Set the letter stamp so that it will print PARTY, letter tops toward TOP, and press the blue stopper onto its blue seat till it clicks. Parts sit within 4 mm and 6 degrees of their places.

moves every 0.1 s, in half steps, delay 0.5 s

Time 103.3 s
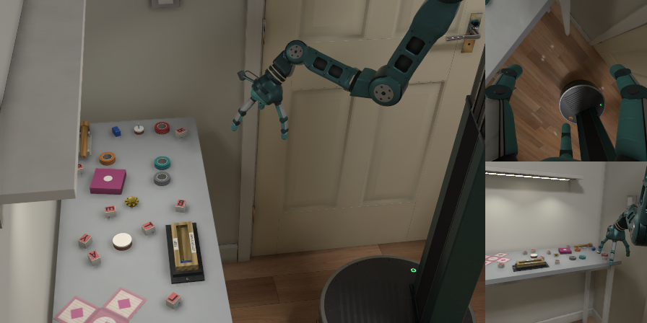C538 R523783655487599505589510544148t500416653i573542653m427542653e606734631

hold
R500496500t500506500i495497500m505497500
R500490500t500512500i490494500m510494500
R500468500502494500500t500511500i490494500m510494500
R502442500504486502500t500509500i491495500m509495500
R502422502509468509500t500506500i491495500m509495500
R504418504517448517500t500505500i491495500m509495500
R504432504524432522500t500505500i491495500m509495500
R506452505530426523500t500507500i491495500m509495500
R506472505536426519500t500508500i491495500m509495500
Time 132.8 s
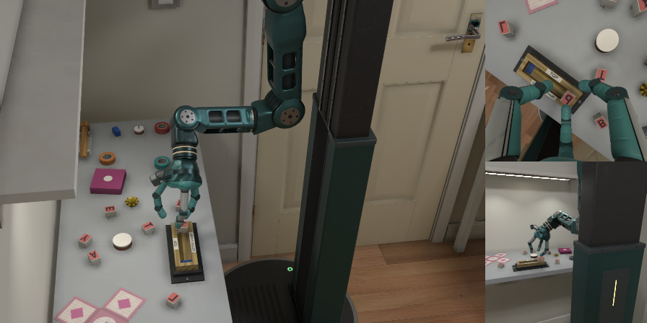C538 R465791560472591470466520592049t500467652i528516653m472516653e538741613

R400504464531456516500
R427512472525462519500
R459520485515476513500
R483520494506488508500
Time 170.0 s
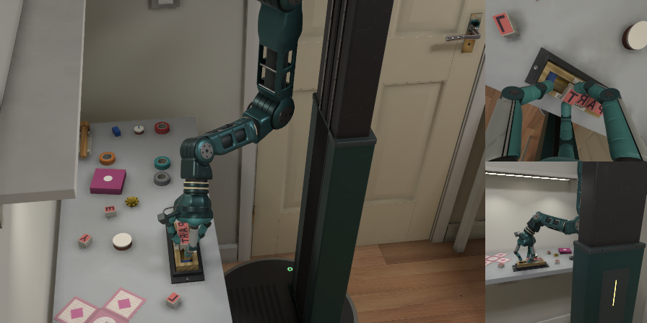C538 R476799545487599497482500598036t500468653i521512653m480512652e528742611

hold
R499502502
R500502500501500498500
hold
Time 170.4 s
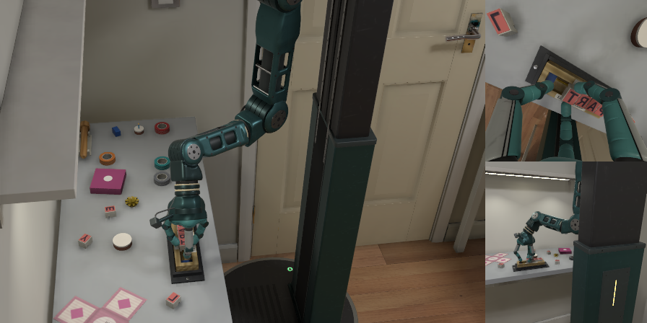C538 R475800545497600499483500599036t500468653i521512653m480512652e524741607

hold
hold
Ri500500499m500500501
Ri499500500m501500500
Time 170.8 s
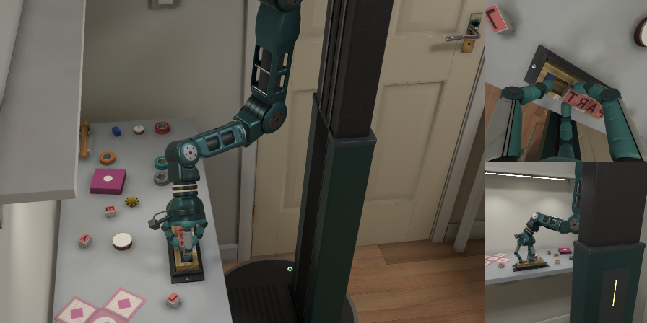C538 R475801546498600499483500598036t500468653i521512653m480512652e523741607

Rt500499500i501500500m499500500
R500498500t500498500i501501500m499501499
Rt500497500i502501500m498501499
Rt500496500i503501500m498501500
R500496500t500498500m498501500
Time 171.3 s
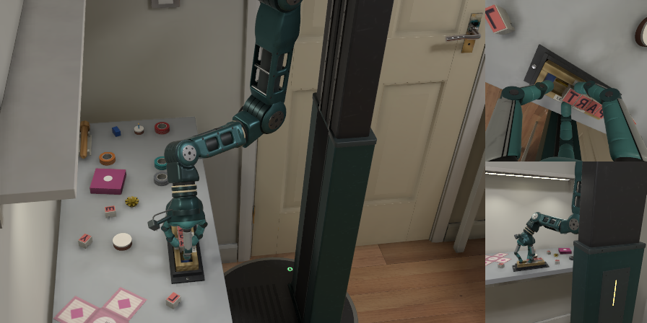C538 R475801546498600499483500598038t500468653i522513653m479512653e523741606

R500486500499500502500t500501500i506503499m495503500
R496466501496500505500t500503500i504502499
R491450503491502510500t500503500
R475456507474502527500t500502500
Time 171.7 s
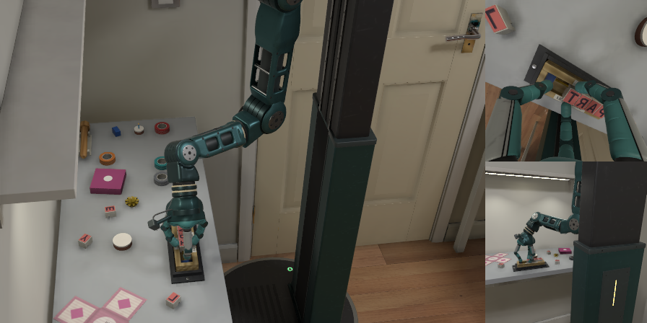C538 R475801546498600499483500598041t500466653i523513653m478513652e523741606

R458472512458504545500
R438486516452506550500
R420494518458508545500
R400500518472512533500
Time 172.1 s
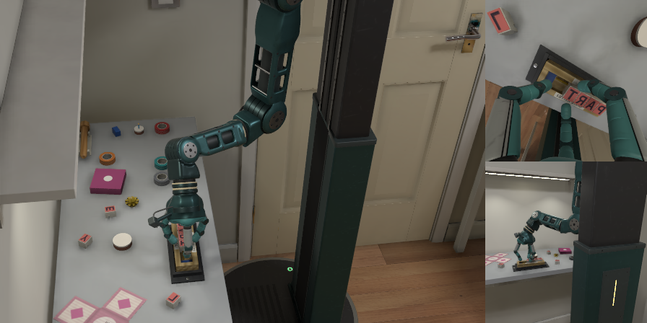C538 R474796546496600498483502598048t500466653i528516653m473515652e524742608

R383502517486514523500
R373502516500512513500
R375502516511510506500
R384500515527512502500
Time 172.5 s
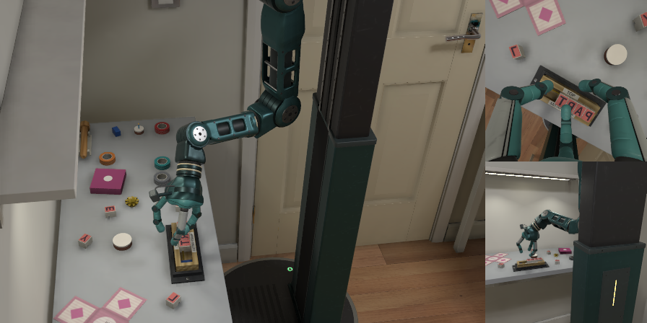C538 R462790548465588469482526595048t500468653i528516653m473516652e536741615

R398498511540514500500
R420500506551514500500
R438502503554514501500
R453510502555512505500
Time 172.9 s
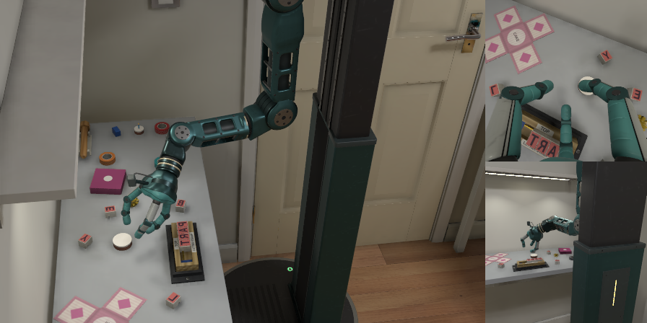C538 R437791551453583470487527595048t500468653i528516653m473516652e523741608

R462514500550512508500
R479518501534508507500
R491516501
R499514502
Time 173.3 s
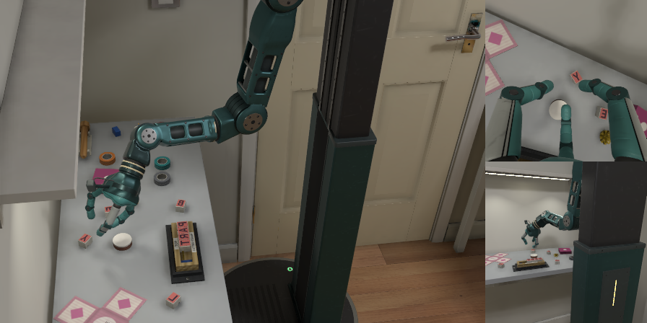C538 R420791554452587497495501600048t500468653i528516653m473516652e506738599

R499508502
hold
R498502499
hold
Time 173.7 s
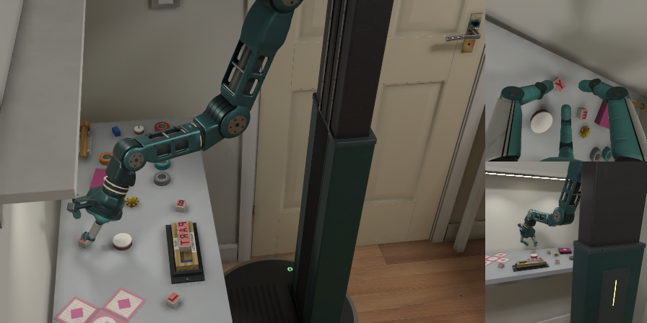C538 R414794555449582526503472596048t500468653i528516653m473516652e499735592

hold
R502500501
hold
hold
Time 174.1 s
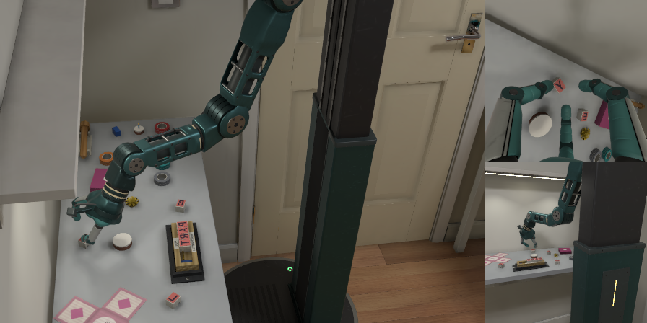C538 R413795555449582526503472596048t500468653i528516653m473516652e499735592

R497506501
R492514504
R487526506
R482532509
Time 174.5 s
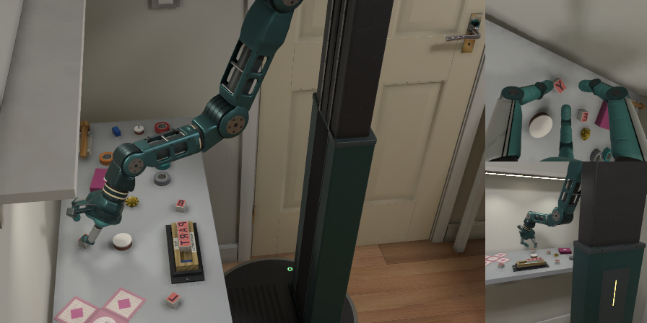C538 R414796555449582526503472596048t500468653i528516653m473516652e499735592

R482534509
R486528506
R490520505
R494514504
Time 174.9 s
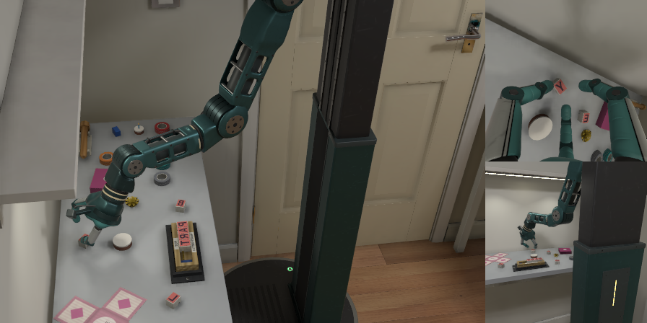C538 R412798555449582526503472596048t500468653i528516653m473516652e497734592

R497508503
hold
R500502500
hold
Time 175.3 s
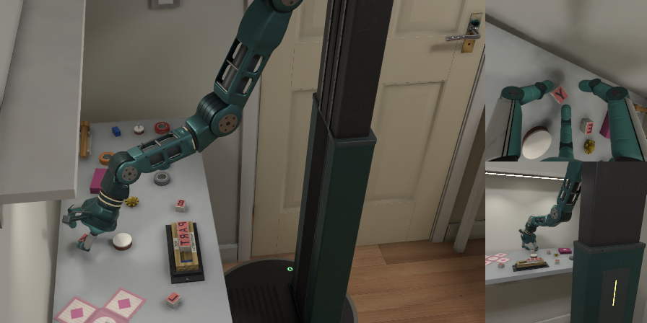C538 R409805557449582526503471596048t500468653i528516653m473516652e494733591

hold
hold
Rt500509500m507496500
hold
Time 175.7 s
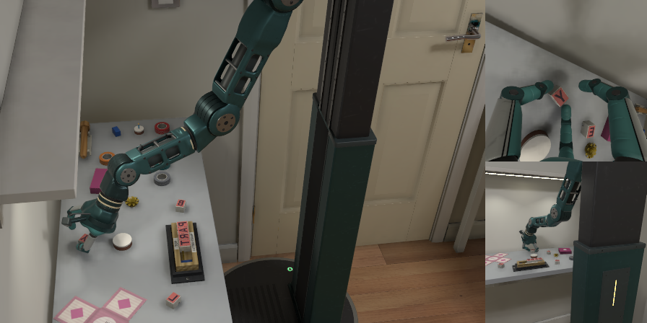C538 R409805557449582526503472596048t500468653i528516653m473516652e493732590

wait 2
Rt500502500m503498500
Rt500503499m504498500
Rm505497500
Rt500504498m506496499
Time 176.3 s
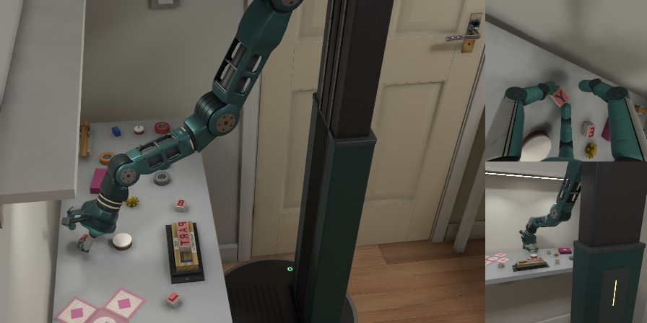C538 R409805557449582526503472596039t500475653i528516653m478513652e493732590

Rt500504498m507496498
Rt500505498m507496497
hold
hold
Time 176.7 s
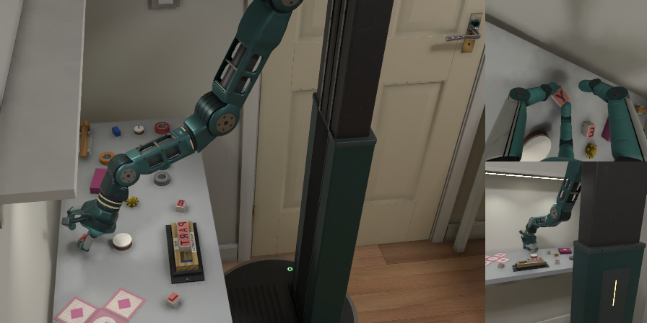C538 R409805557449582526503472596038t500476653i528516653m479512653e493732590

R500494500
R502486501502498501500
R502464501503496499500
R504442499506490496500
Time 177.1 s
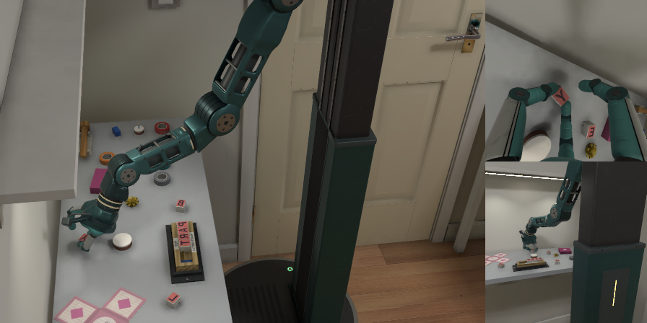C538 R409805557449582526503472596037t500476652i528516653m480512653e493732590

R509430499510468489500
R517436499512446481500
R524452497512428481500
R528468497511420485500
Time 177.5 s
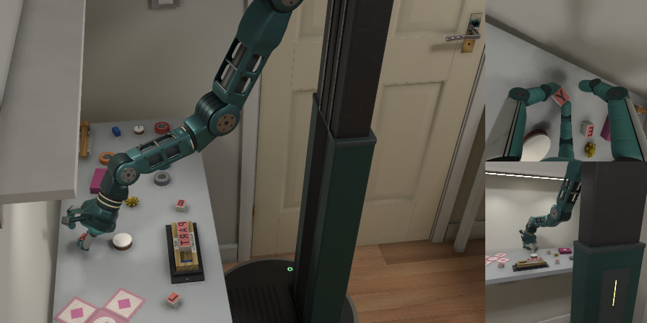C538 R409802557449582526501471596037t500476652i528516653m480512653e494733591

R535482497512416489500
R535488495512416495500
R538494493514416502500
R540498494515418507500
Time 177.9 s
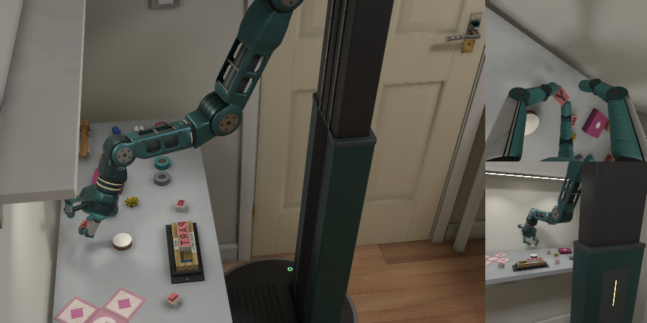C538 R412789556450585515467465588037t500476652i528516653m480512653e494733593

R542500495517418512500
R542500495520420515500
R542500493523422520500
R545500491527422521500
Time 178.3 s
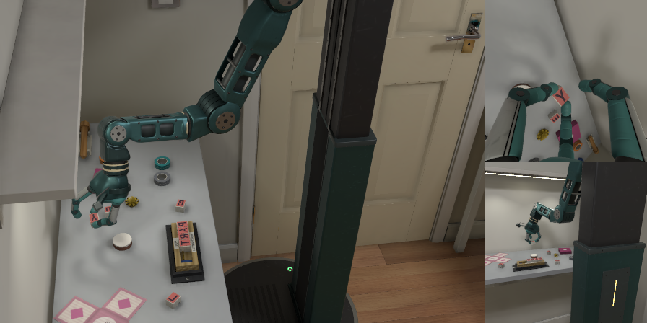C538 R419787555450586493424460551037t500476652i528516653m480512653e495734595

R545500491531424522500
R544500489534426524500
R545502489536426524500
R545500491536428524500
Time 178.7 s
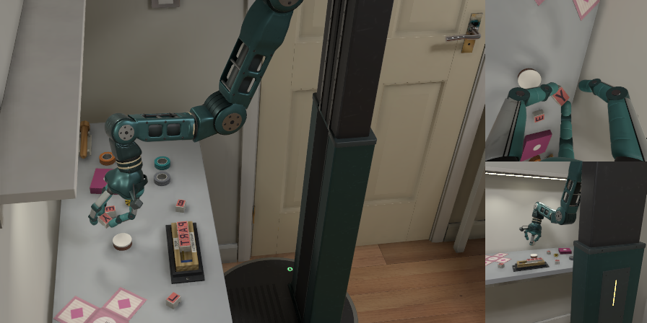C538 R428786553450583476414448497037t500476652i528516653m480512653e500736596

R545500491536428524500
R545500491536426526500
R545500491536428526500
R545500491536428526500
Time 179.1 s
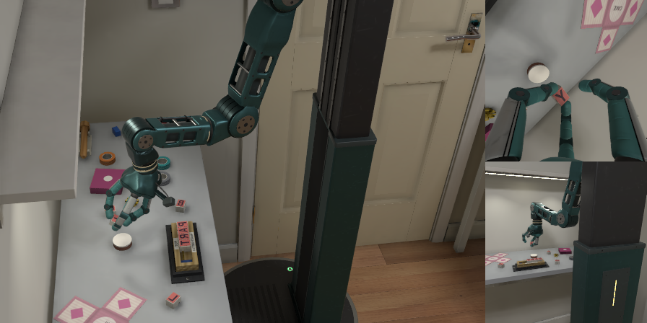C538 R436786551451582469435443450037t500476652i528516653m480512653e508738597

R543500491536428526500
R543500491538428525500
R541500490543430522500
R539498490546432519500
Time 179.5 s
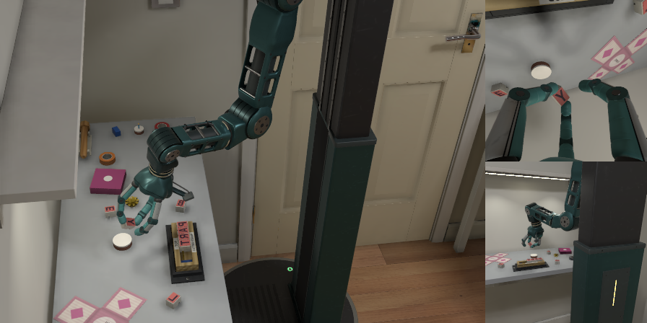C538 R445787550454582465482453414037t500476652i528516653m480512653e517740600

R537500489548434515500
R535500490551434512500
R534500492554436509500
R532500491556438503500
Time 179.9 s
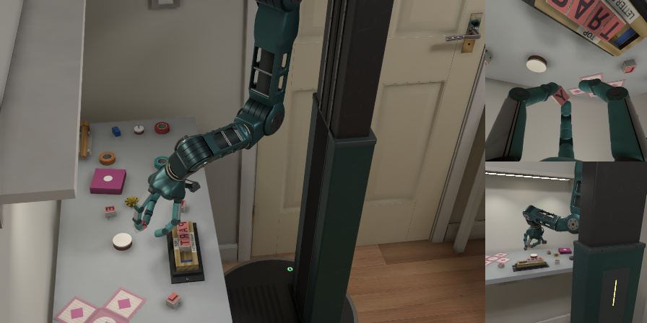C538 R455786547458584466541484410037t500476652i528516653m480512653e524741606

R531500489557438499500
R528502490558440496500
R526502490560442490500
R524502491561444486500
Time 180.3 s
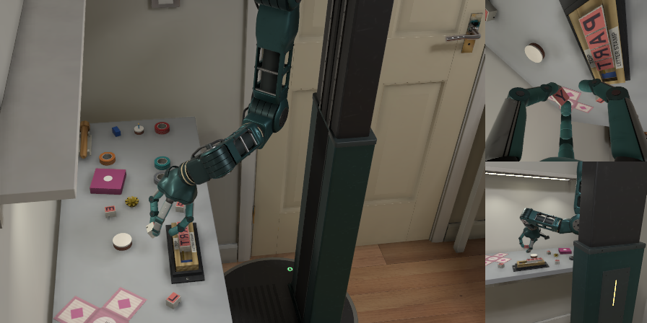C538 R463786546463591479577517439037t500476652i528516653m480512653e526742607

R522502490563446480500
R521506492564448477500
R520506492564450472500
R517510493560452469500
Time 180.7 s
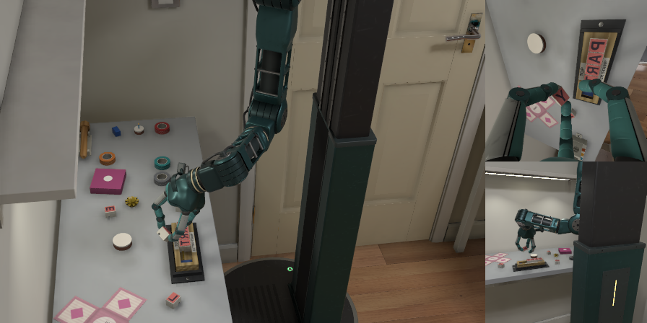C538 R469787545470595504594531487037t500476652i528516653m480512653e524741603

R514514494547460471500
R512518495533468475500
R507516498517482487500
R502512501
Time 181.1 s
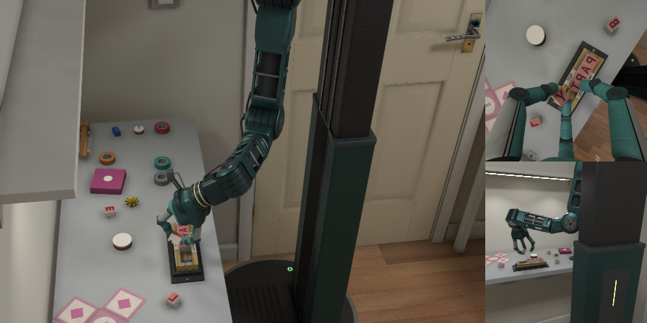C538 R474788544477590536594511533037t500476652i528516653m480512653e522740592

R500508500
R500506500498500499500
R500506500
hold
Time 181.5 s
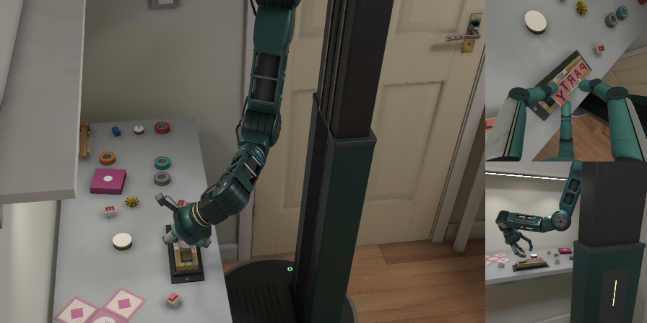C538 R476790543481582554584485552037t500476652i528516653m480512653e520737585

hold
hold
hold
hold
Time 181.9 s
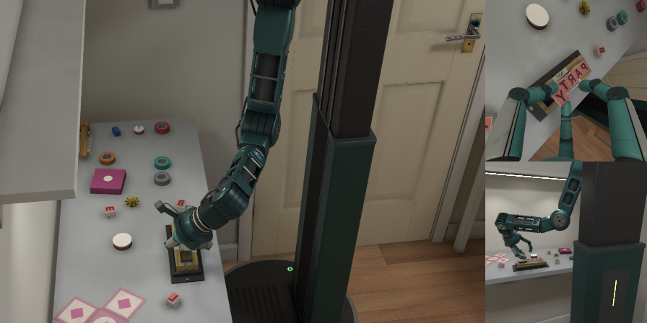C538 R476792543481582554583485553037t500476652i528516653m480512653e520738585

R500500500502500501500
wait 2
R499504502498502499500
R499510502
R501512504498502499500
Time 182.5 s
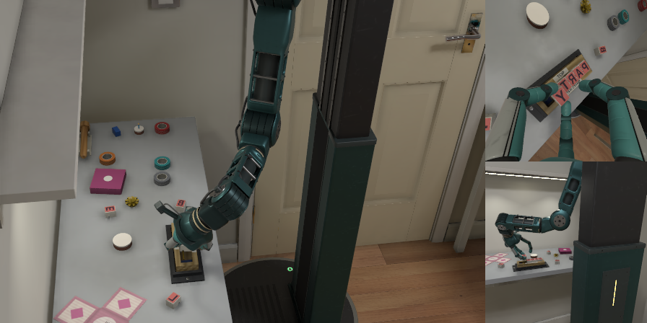C538 R476792543481582554583484553037t500476652i528516653m480512653e520737585

R501512503
R500512500
R500510500
R500508500
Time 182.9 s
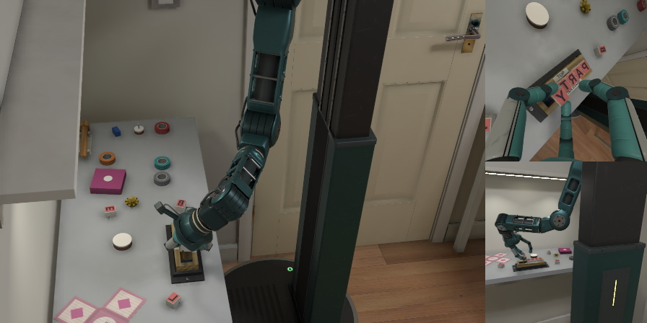C538 R476793543481582554584485552037t500476652i528516653m480512653e520737585

R500510500
R500508500
R502504501499500497500
R500504500501500492500
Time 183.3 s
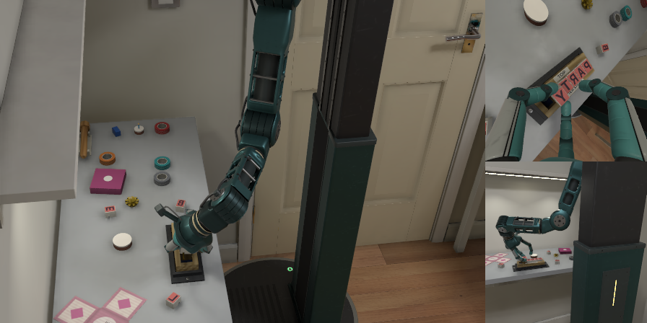C538 R476796543481582554584485552037t500476652i528516653m480512653e520737585

R496504499502500486500
R492504498504500482500
R494504500504500482500
R496504501502500488500
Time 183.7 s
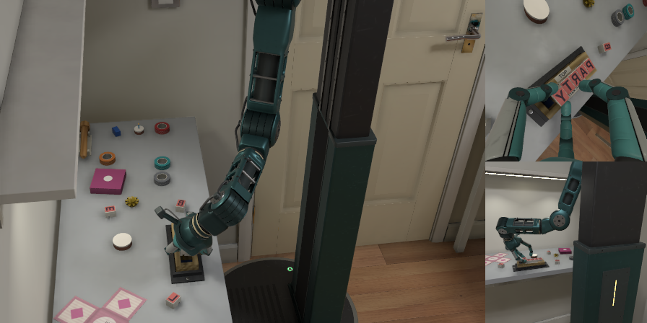C538 R476797544482582554584484552037t500476652i528516653m480512653e520737585

R497506503500500494500
R499506504
R499504502
hold
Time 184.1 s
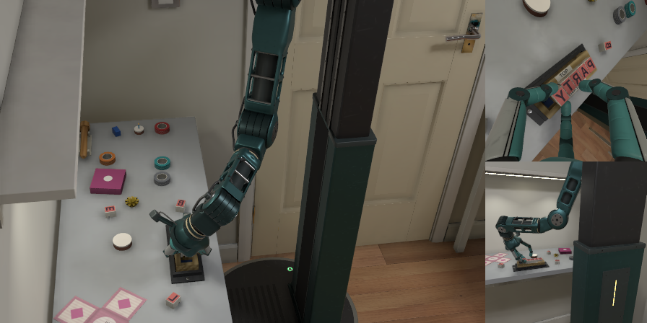C538 R476798543491583555582474552037t500476652i528516653m480512653e517736582

hold
hold
R499500502t500501500m500500499
R499500504t500501500m501500500
